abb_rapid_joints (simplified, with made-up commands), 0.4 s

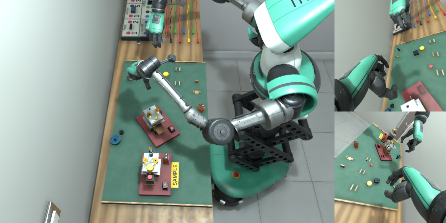R joints 106 51 -81 83 118 -78 -44, 551 -183 193, 0 0 -100, 22 97 0, 19, tips 15 30 124, 24 64 125, 6 64 125, -10 40 66, -22 39 59. L joints 91 28 -53 74 85 -84 -18, 605 74 213, 0 0 -100, -50 87 0, 38, tips 15 -10 114, 15 -83 115, 6 -43 74, -10 -41 66, -22 -39 60. Torso joints 219. Base. Camera 485 874 1157, 2 -57 -82, -100 -2 0
T_ROB_R: MoveAbsJ [105.8,51.3,-81.2,82.6,118.4,-77.9,-44.4], v10, fine, tool0;
T_ROB_R: g_MoveTo 19.0;
T_ROB_R: Set_thumb [14.9,29.8,124.3];
T_ROB_R: Set_index [23.6,63.8,125.2];
T_ROB_R: Set_middle [6.3,63.9,124.8];
T_ROB_R: Set_ring [-9.8,40.0,65.8];
T_ROB_R: Set_little [-21.7,38.7,59.3];
T_ROB_L: MoveAbsJ [91.2,27.9,-53.5,74.2,84.9,-84.0,-18.1], v10, fine, tool0;
T_ROB_L: g_MoveTo 37.8;
T_ROB_L: Set_thumb [15.3,-10.3,114.1];
T_ROB_L: Set_index [15.1,-82.9,114.9];
T_ROB_L: Set_middle [6.3,-43.4,74.2];
T_ROB_L: Set_ring [-9.8,-40.7,66.3];
T_ROB_L: Set_little [-21.5,-38.8,59.7];
Set_torso [218.5];
Set_base [0.0,0.0,0.0];

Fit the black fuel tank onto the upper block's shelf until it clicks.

T_ROB_R: MoveAbsJ [105.9,51.0,-81.2,82.6,118.2,-77.9,-44.2], v300, fine, tool0;
T_ROB_R: g_MoveTo 18.9;
T_ROB_R: Set_thumb [14.9,29.3,123.4];
T_ROB_R: Set_index [24.0,63.6,125.2];
T_ROB_R: Set_middle [6.3,63.5,124.8];
T_ROB_R: Set_ring [-9.9,40.5,65.3];
T_ROB_R: Set_little [-21.5,38.6,59.2];
T_ROB_L: MoveAbsJ [91.1,28.1,-53.4,74.2,85.1,-84.0,-18.3], v300, fine, tool0;
T_ROB_L: g_MoveTo 37.9;
T_ROB_L: Set_index [15.1,-82.5,115.0];
T_ROB_L: Set_middle [6.3,-43.6,73.6];
T_ROB_L: Set_ring [-9.8,-40.8,66.3];
T_ROB_L: Set_little [-21.3,-38.8,59.7];
Set_base [0.1,-86.6,0.0];
